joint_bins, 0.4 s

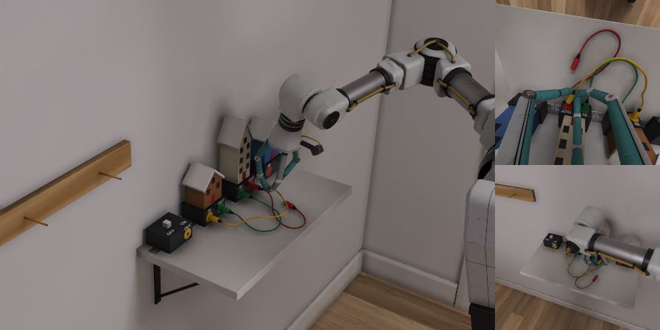R joints 107 42 -101 117 79 -83 8, 629 -145 48, 27 -7 -96, 38 92 4, 4, tips 0 -18 198, 3 -2 199, -4 2 201. Torso joints 272. Base. Camera -213 1381 1095, 44 -75 -49, -85 -53 3

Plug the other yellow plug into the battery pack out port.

127 95 134 119 131 128 133 13 128 128 128 128 128 128 128 128 128 127 128 128 128
